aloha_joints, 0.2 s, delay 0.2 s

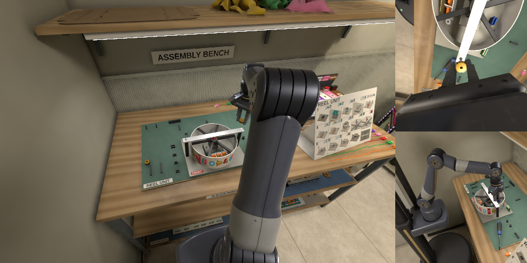R joints 24 35 67 0 78 -149, 523 -206 208, 0 0 -100, 82 57 0, 25. Torso joints 519. Base. Camera 21 132 688, 69 -18 -70, -25 -97 0
[0.419, 0.608, 1.170, 0.001, 1.364, -2.593, 0.23, 0.519, 0.000, 0.000, 0.000]

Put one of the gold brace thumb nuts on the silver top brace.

[0.433, 0.645, 1.193, -0.004, 1.297, -2.655, 0.14, 0.519, 0.000, 0.000, 0.000]
